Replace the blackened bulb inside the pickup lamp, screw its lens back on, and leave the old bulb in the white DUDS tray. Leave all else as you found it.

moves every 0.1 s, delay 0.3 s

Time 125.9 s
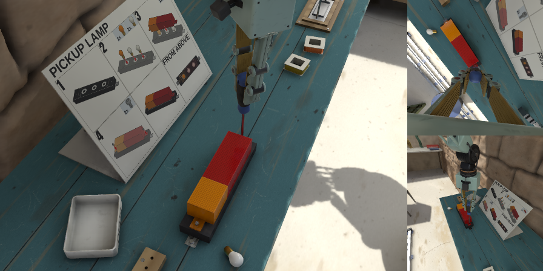C547 R524648420500600500454500589031e616489422

R501502500500458500500
R501502500500459500500
R500502500500459500500
R500502500500458500500
R501502501500458500500
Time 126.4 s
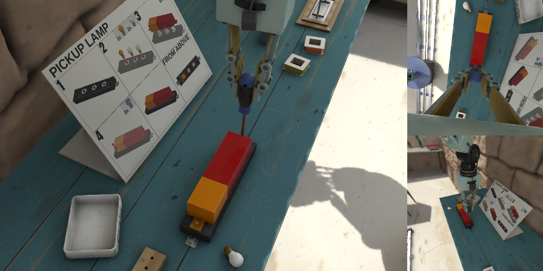C547 R524648420500600500405500531031e616489422

R501502501500458500500
R500502501500459500500
R500502500500458500500
R500502500500458500500
R500502500500458500500
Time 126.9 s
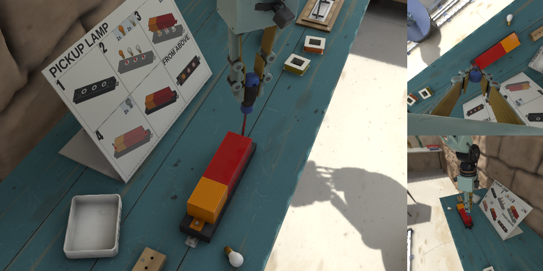C547 R525648420500600500410500456031e616489422

R500502500500459500500
R500502500500468500500
R500502500500484500500
hold
hold
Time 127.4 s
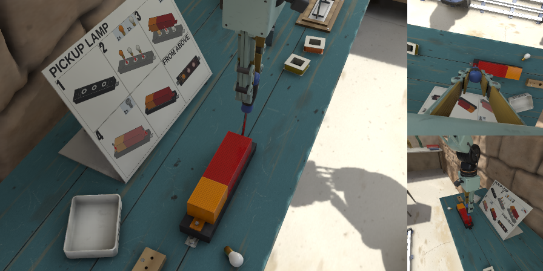C547 R524648421500600500467500406031e616489422

hold
R500499500
R500497500500503500500
R501496500500517500500
R501497500500532500500
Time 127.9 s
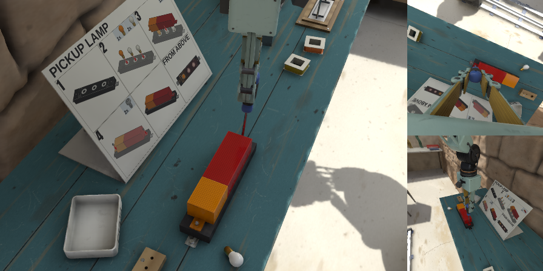C547 R524648421500600500481500402031e616489422

R500499499500539500500
R500500499500540500500
R500500499500541500500
R500500500500540500500
R500500500500540500500
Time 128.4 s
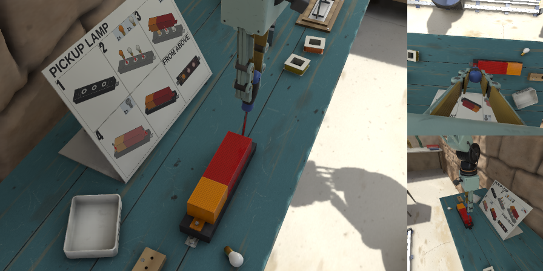C547 R524647421500600500438500422031e617489422

R500500499500540500500
R500500499500541500500
R500499499500541500500
R499499500500540500500
R499500500500540500500
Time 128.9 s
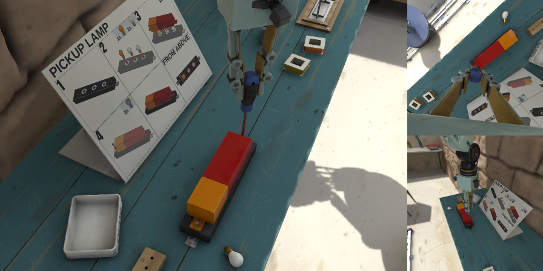C547 R524647420500600500402500479031e617489422

R499500500500541500500
R500500500500541500500
R500499500500540500500
R500500500500540500500
R499500500500540500500
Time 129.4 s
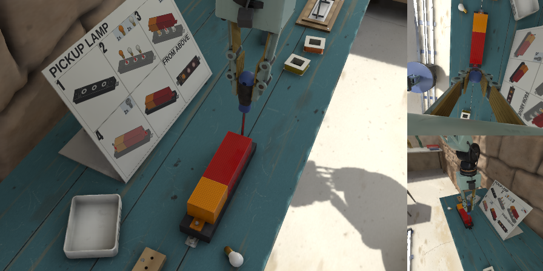C547 R524647420500600500415500553031e616489422

R499500500500541500500
R500499500500541500500
R500499500500540500500
R500500500500540500500
R499500501500541500500
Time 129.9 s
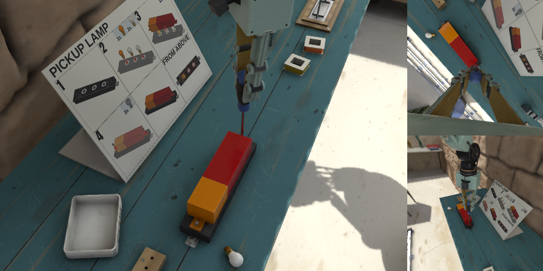C547 R524647420500600500475500597031e616489422

R499500501500541500500
R500499500500540500500
R500500500500540500500
R500500500500540500500
R500500501500541500500
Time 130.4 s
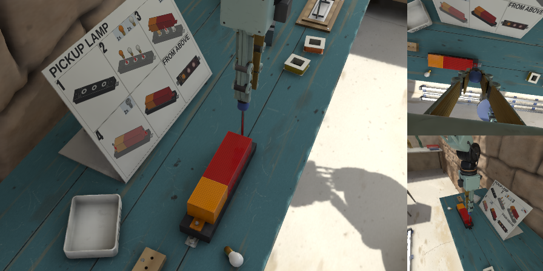C547 R524647420500600500550500587031e616489422

R500500501500541500500
R500499501500540500500
R500499500500540500500
R501500500500539500500
R501503500500524501500
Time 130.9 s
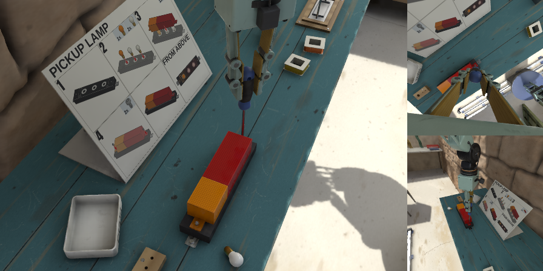C547 R524647421500600500596500528031e616489422

R500506500500503501500
R500505500500482500500
R499503500500468500500
R500502499500461500500
R500502499500459500500
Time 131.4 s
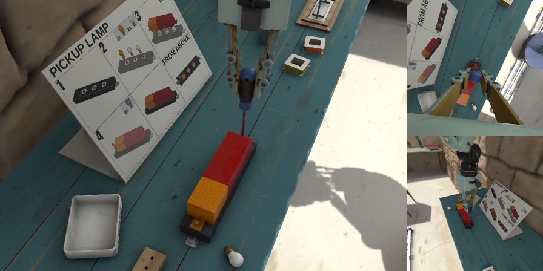C547 R524648421500600500598500480031e616489422

R500502499500458500500
R500502499500458500500
R500502499500458500500
R500502499500458500500
R500502500500458500500
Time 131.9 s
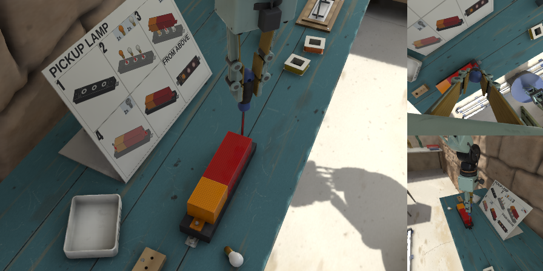C547 R524648421500600500589500546031e616490422

R501502500500459500500
R501502500500459500500
R500502499500459500500
R500502500501459500500
R501502500501460500500
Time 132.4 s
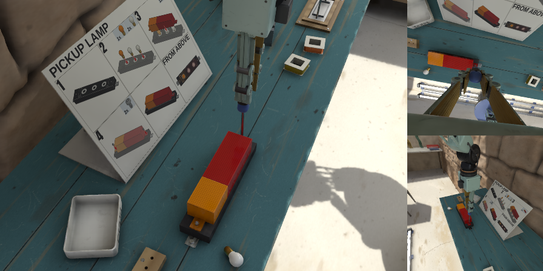C547 R524648420500600500531500595031e616489422

R501502500500460500500
R500502500500459500500
R500502500500459500500
R501502500501459500500
R501502500501459500500
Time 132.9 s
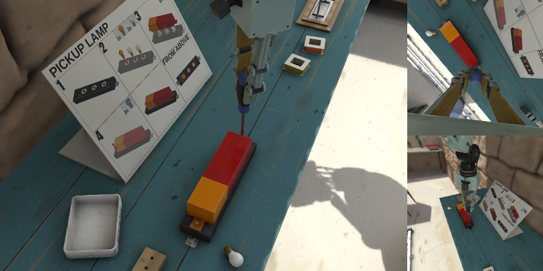C547 R524648420500600500457500590031e616489422

R501502501500459500500
R500502501500459500500
R500502501500460500500
R500502500501460500500
R500502500501459500500
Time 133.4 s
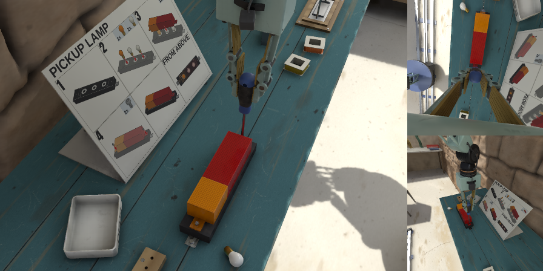C547 R524648420500600500407500536031e616489422

R500502500500459500500
R500502501500459500500
R500502501500459501500
R500502500500459501500
R499502500500460500500
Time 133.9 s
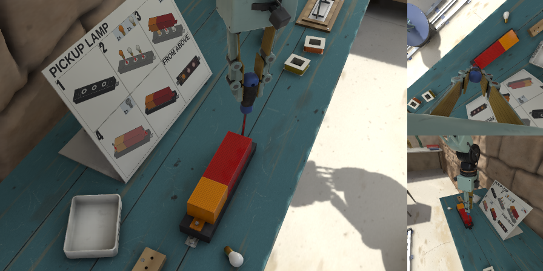C547 R524648420501600500407500463031e616489422

R499502500500460500500
R500502500500460501500
R500502500500472501500
hold
R499502500500498500500
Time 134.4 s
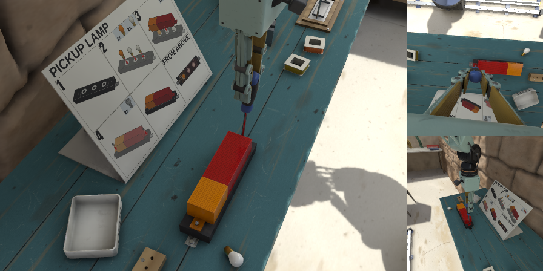C547 R524648421501600500458500409031e616490422

hold
hold
R500500500
R500497500500501500500
R501496500500514501500
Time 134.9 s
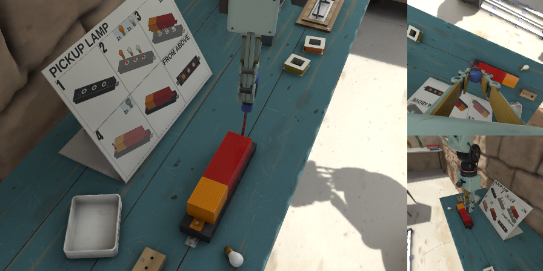C547 R524648421500600500481500402031e616489422

R500497500500530500500
R500499500500538500500
R500500500500540500500
R501499499500541500500
R500500499500540500500
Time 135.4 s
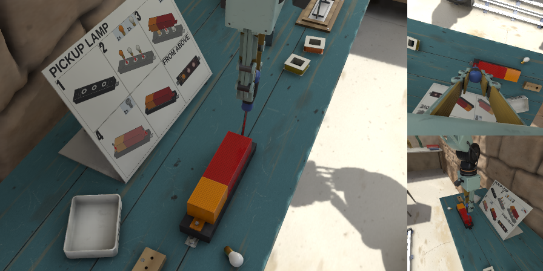C547 R524647421500600500460500408031e617488422

R500500499500540500500
R500500499500540500500
R500500500500540500500
R500500500500540500500
R500500500500541500500
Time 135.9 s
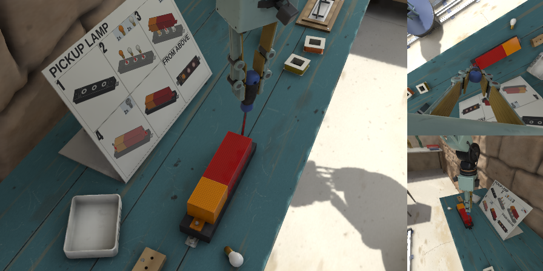C547 R524647420500600500408500461031e617488422

R500499499500541500500
R499499499500541500500
R499500500500540500500
R500500500500540500500
R500500500499540500500
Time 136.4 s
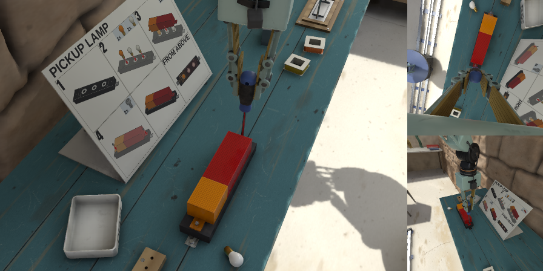C547 R524647420500600500407500536031e617489422

R500499500500541500500
R499500500500541500500
R499500500500540500500
R500500500500540500500
R500499500500541500500
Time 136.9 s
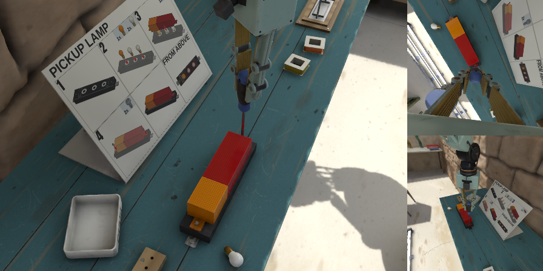C547 R524647420500600500458500591031e617489422

R500499500500541500500
R499500500500540500500
R499500501500540500500
R500500501500540500500
R500499500500541500500
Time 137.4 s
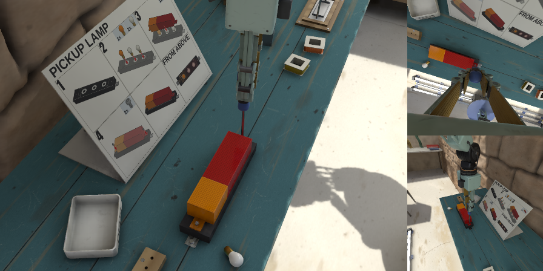C547 R524646420500600500532500595031e616489422

R500499500500541500500
R500500500500540500500
R500500501500540500500
R500500501500540500500
R500500501500541500500
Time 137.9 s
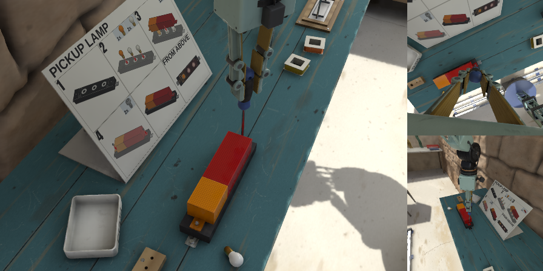C547 R524646420500600500589500546031e616489422

R500502500500528501500
R500505500500507501500
R500505500500486500500
R500503499500470500500
R500502499500462500500
